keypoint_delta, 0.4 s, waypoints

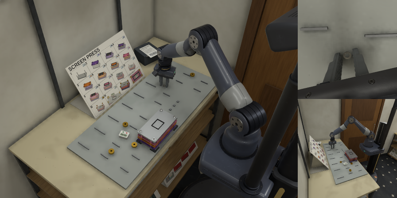R 80 1129 1247, 0 100 0, -93 0 37, 23. Base. Camera 1153, 0 71 71, 100 1 0

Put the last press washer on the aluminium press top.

R500501500491499503511499495 B500500500
